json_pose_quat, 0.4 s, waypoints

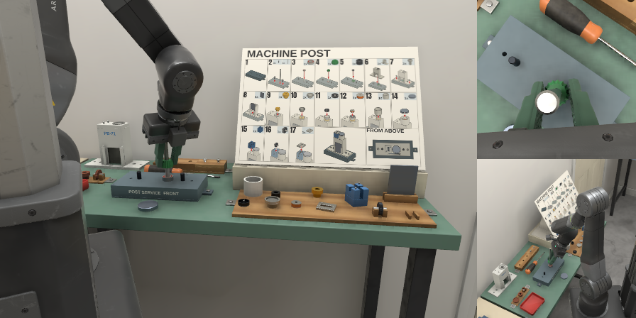R 266 -248 79, 46 7 -88, 14 -99 0, 26. Camera -490 -96 303, 88 -39 -28, -40 -91 -1
{"arm": {"position": [0.266, -0.248, 0.079], "rotation": [0.017, -0.968, -0.070, -0.241], "gripper": 0.026}}

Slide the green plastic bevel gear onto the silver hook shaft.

{"arm": {"position": [0.266, -0.248, 0.058], "rotation": [0.016, -0.968, -0.070, -0.241], "gripper": 0.016}}
